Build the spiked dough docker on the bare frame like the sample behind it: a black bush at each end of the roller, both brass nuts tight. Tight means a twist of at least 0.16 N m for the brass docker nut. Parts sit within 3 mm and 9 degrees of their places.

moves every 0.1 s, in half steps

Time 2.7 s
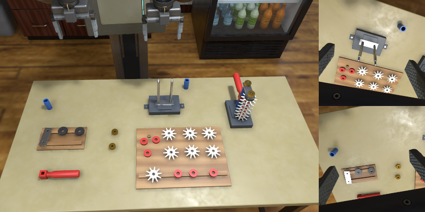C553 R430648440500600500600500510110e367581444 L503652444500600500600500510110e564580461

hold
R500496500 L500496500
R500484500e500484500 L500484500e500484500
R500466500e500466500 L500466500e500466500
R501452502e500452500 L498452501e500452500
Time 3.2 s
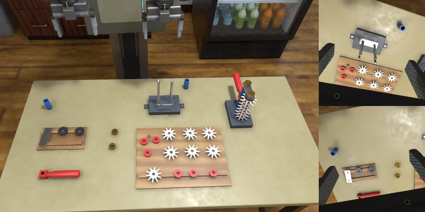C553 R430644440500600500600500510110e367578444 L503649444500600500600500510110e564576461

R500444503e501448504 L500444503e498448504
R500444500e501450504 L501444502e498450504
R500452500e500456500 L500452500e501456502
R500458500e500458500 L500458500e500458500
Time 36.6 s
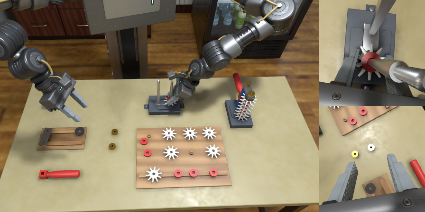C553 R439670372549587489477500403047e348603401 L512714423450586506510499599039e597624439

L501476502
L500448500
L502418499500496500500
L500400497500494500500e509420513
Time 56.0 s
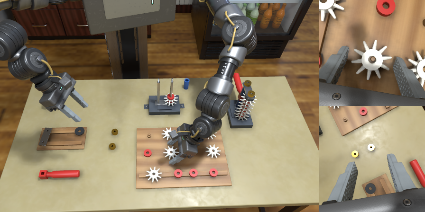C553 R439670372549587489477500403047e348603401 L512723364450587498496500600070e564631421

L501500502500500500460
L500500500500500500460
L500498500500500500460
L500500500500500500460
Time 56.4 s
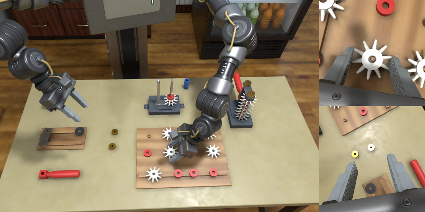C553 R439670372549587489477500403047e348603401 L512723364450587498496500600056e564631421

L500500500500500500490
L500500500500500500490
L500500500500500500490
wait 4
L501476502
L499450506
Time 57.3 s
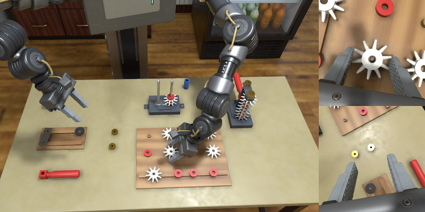C553 R439670372549587489477500403047e348603401 L512720364450587498495500600056e565630421

L501424526
L500416554
L504414574
L502418585501502502500e570432539
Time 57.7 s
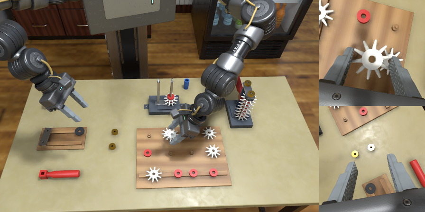C553 R439670372549587489477500403047e348603401 L512704375450587497495501600056e576618425

L501424588e561438540
L500426589
L499428592
L501430595
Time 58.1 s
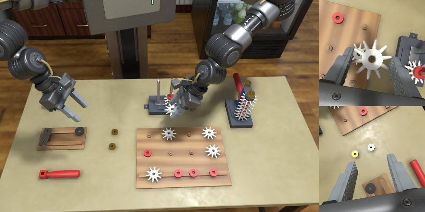C553 R439670372549587489477500403047e348603401 L512689393450587497496501600056e589606434

L501434595
L503438596
L501444600
L501456600
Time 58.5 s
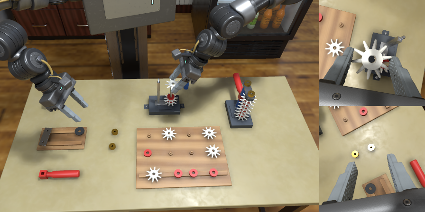C553 R439670372549587489477500403047e348603401 L513677413450586497496501600056e598598444

L499490582502502499500e521488526
L501522556e513508511
L500532527e503520498
L500522510e503516498
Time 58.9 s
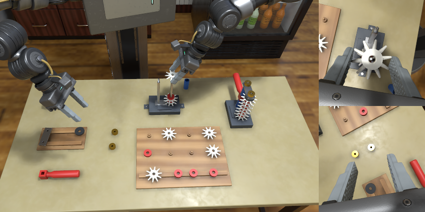C553 R440670372549587489477500403047e348603401 L513680423450587498497500600056e602599447

L500510503e500508497
hold
hold
hold
hold
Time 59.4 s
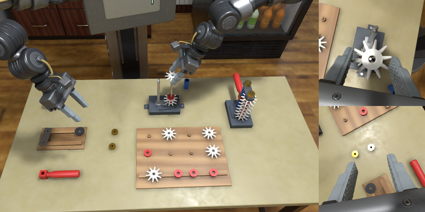C553 R439670372549587489477500403047e348603401 L513681423450587498497500600056e602600447

L502510499
L500522500
L500538500
L500552500
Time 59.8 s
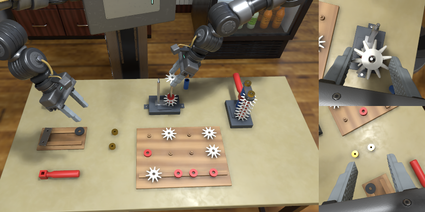C553 R439670372549587489477500403047e348603401 L513685423450587498497500600056e602603446

L500574500e501554487
L500590500e494568485
L500594500e495568486
Re500500500 L500582500e494562492
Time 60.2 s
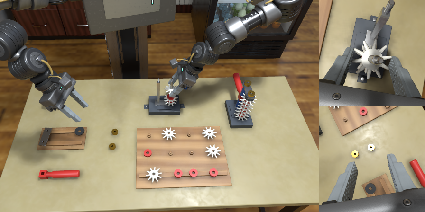C553 R439670372549587489477500403047e348603401 L513702423450587499497500600056e601616443

L501554502e497542495
L501526502498500501514e501522502
L501508502500500500510
hold
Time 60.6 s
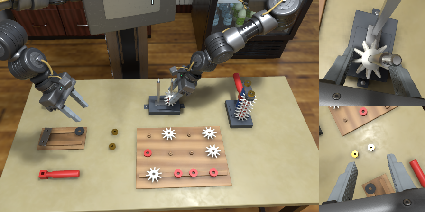C553 R440670372549587489477500403047e348603401 L513709423450586498497500600061e600621443

hold
hold
hold
L500476500
L499448498
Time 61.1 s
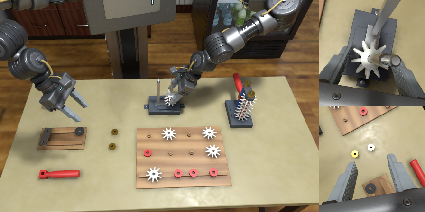C553 R440670372549587489477500403047e348603401 L513708423450587499497500600066e600620442

L498416494
L496398491500502500500
L493390480500504500500e492412506
L487394468500504500477e483416500
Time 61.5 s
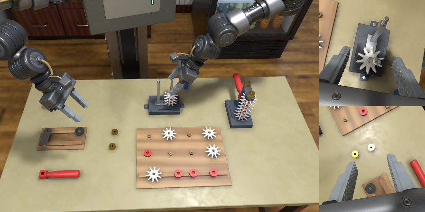C553 R440670372549587489477500403047e348603401 L512689421450587499498500600066e601606444

L476416443e467434484
L466446421
L461490407500502500500
L460526403
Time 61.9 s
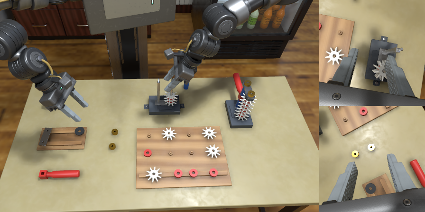C553 R439670372549587489477500403047e348603401 L506677407450587500499500600043e592597438

L464556408500502500500
L466566414500502500500
L466574418498502501500
L466576418498502501500
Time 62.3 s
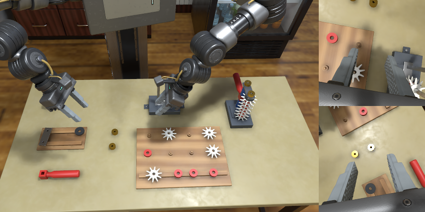C553 R440670372548587489477500403047e348603401 L499689389450586501501499600043e578606427

L469578419
L470580421499502498500
L470582423
L472582429497502500500
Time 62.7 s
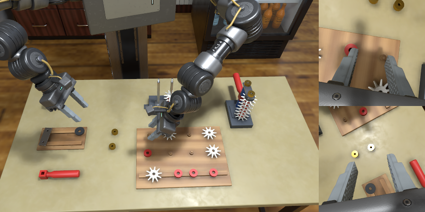C553 R439670372548587489477500403047e348603401 L492705373450586502503499600043e561618419

L480574448
L487560468
L495536486
L499516496
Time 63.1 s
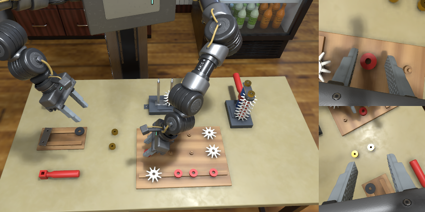C553 R439670372549587489477500403047e348603401 L488717365450586502504499600043e550628416

hold
hold
hold
L500516500
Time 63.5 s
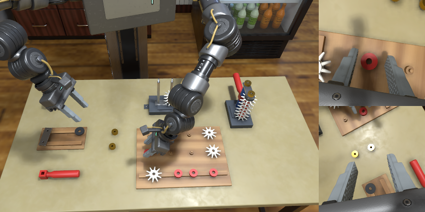C553 R439670372549587489477500403047e348603401 L489717365450587502503500600043e550628416

L500530500
L501534502
L500526500
L500516500
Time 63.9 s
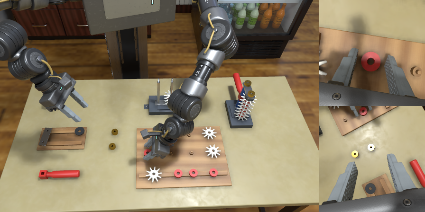C553 R439670372549587489477500403047e348603401 L489723365450587502503500600043e548632417

hold
hold
L501500502500500500460
L500500500500500500460
L500500500500500500460
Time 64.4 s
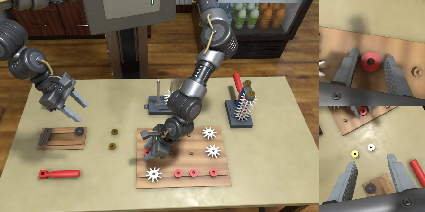C553 R439670372549587489477500403047e348603401 L489724365450587502503500600033e548633417

L500498500500500500460
hold
hold
hold
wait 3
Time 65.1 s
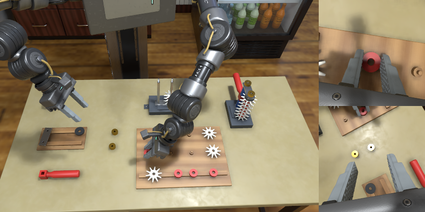C553 R439670372549587489477500403047e348603401 L489723365450587502503500600027e548632417

L500476500
L502452506
L511428526500502500500
L521420554
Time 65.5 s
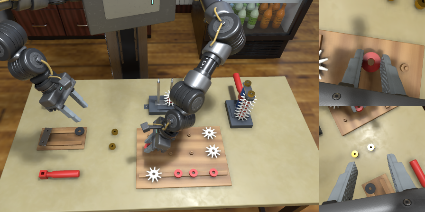C553 R439670372549587489477500403047e348603401 L490713368450587501504501600027e553626417

L530418572
L533426584501504502500
L534432589
L535434590503504500500
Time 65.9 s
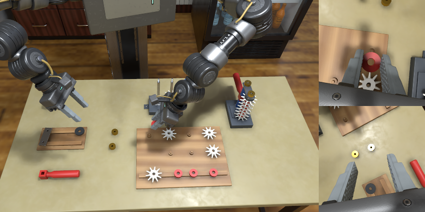C553 R440670372549587489477500403047e348603401 L496698384450586502505501600027e571614423

L536434592502504499500e573442544
L535436593
L535438593503504500500
L535442593503504500500
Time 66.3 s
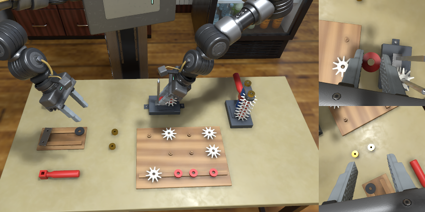C553 R439670372549587489477500403047e348603401 L504685403450587503507501600027e586603432

L538444594503504500500
L536450592503504500500
L531470581
L525494566e534490537
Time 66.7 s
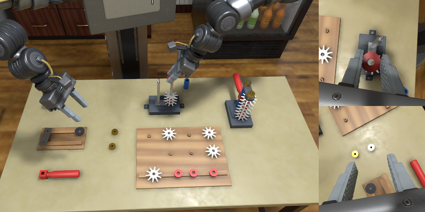C553 R440670372549587489477500403047e348603401 L511677420450587504509500600027e597597443

L515508538500502500500
L505512514
hold
hold
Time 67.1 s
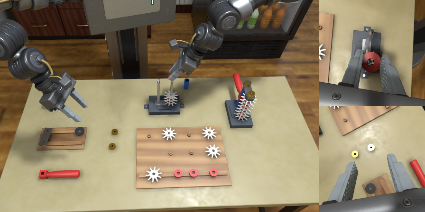C553 R439670372549587489477500403047e348603401 L512679423450587505510500599027e600598445

hold
hold
L501510502
L500524500
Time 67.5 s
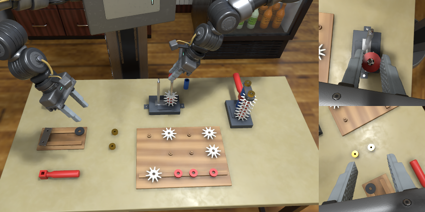C553 R439670372549587489477500403047e348603401 L512680423450587505510501599027e600598445

L500540500
L500552500
L500570500
L500580500
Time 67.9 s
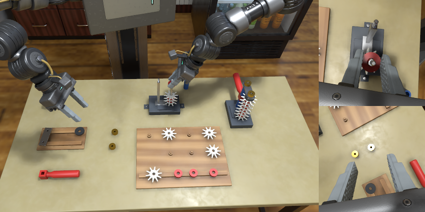C553 R439670372549587489477500403047e348603401 L512692423450587505510500599027e599606443

L501580502e492556486
L501572502
L500546500
L500524500500500500515
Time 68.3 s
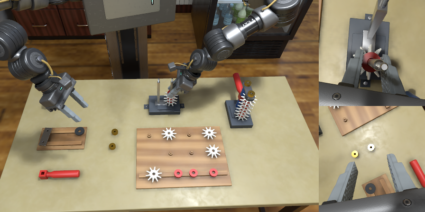C553 R439670372549587489477500403047e348603401 L512704423450586505510500599027e598616441

L500508500500500500512
hold
hold
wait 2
L500476500
